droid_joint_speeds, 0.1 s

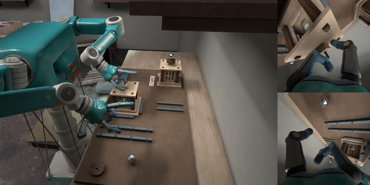R joints 84 109 -90 139 66 -37 -43, 416 -354 190, 64 21 -73, -30 95 1, 75, tips 0 -45 123, -17 0 79, 0 44 123, -93 0 111. L joints 96 13 -82 108 48 -95 20, 416 -69 161, 71 -6 -70, 9 100 1, 50, tips 0 32 123, -17 0 79, 0 -32 123, -93 0 111. Torso joints 486. Camera 519 -827 671, -3 81 -59, 100 3 -1

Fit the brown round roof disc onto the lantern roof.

[-0.33, 0.39, -0.25, -0.10, 0.54, 0.63, -1.30, 0.41, 0.000, 0.000, 0.000, 0.000, 0.000, 0.000, 0.000, 0.000, 0.000, 0.000, 0.000, 0.000, 0.10, 0.37, 0.26, 0.39, 0.25, -0.16, -0.07, 0.61, 0.000, 0.000, 0.000, 0.000, 0.000, 0.000, 0.000, 0.000, 0.000, 0.000, 0.000, 0.000, 0.000]
